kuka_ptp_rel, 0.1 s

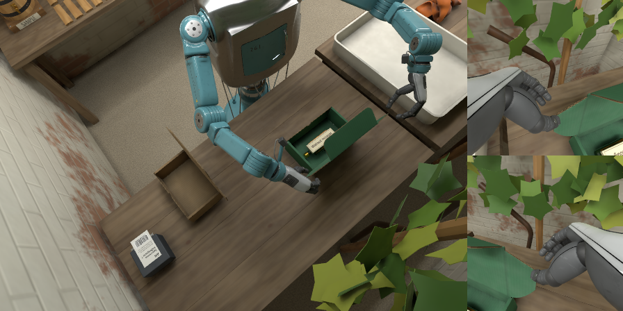R joints 65 20 -26 66 64 -70 20, 669 -128 1009, -9 62 -78, 99 17 2, 30, tips 15 25 125, 21 70 125, 4 70 125. L joints 63 50 -40 89 73 -65 50, 610 255 1010, 0 -62 -78, -97 -17 14, 32, tips 15 -22 124, 21 -69 126, 4 -69 125. Torso joints 291. Base. Camera 837 -388 1927, -37 7 -93, 46 88 -11

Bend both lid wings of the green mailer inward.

R: PTP_REL {A1 -0.94, A2 -0.41, A3 -0.31, A4 0.57, A5 -0.61, A6 0.83, A7 0.36}
R: GRIP(21.4)
R: SET_thumb({thumb_x 0.1, thumb_y 2.9, thumb_z 0.1})
R: SET_index({index_x 0.0, index_y -2.1, index_z 0.0})
R: SET_middle({middle_x 0.0, middle_y -2.8, middle_z 0.1})
L: PTP_REL {A1 -0.79, A2 -0.42, A3 -0.42, A4 0.70, A5 -1.14, A6 0.80, A7 0.97}
L: GRIP(25.3)
L: SET_thumb({thumb_x 0.0, thumb_y -1.2, thumb_z 0.0})
L: SET_index({index_x 0.0, index_y 3.8, index_z 0.0})
L: SET_middle({middle_x 0.0, middle_y 2.9, middle_z 0.0})
